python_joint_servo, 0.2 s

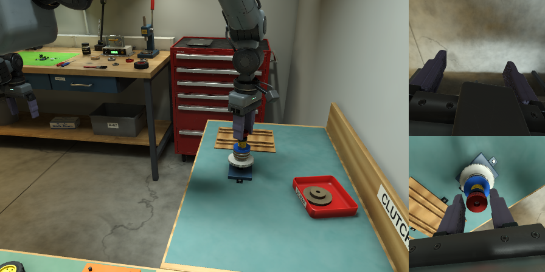R joints 40 116 -84 110 -46 6 19, 164 -633 136, 0 0 -100, -93 37 0, 41. L joints -28 -3 8 128 3 -100 -11, 268 287 33, 0 0 -100, 0 -100 0, 94. Torso joints 620. Base. Camera -609 -759 522, 85 27 -46, 30 -95 0
right.servo_j([0.699, 2.023, -1.470, 1.915, -0.795, 0.107, 0.335])
right.gripper.move(0.041)
left.servo_j([-0.480, -0.059, 0.133, 2.233, 0.054, -1.750, -0.198])
left.gripper.move(0.094)
torso.move(0.620)
base.move(0.000, 0.000, 0.000)

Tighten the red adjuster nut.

right.servo_j([0.622, 2.031, -1.432, 1.924, -0.748, 0.114, -0.091])
left.servo_j([-0.481, -0.059, 0.133, 2.234, 0.054, -1.751, -0.198])
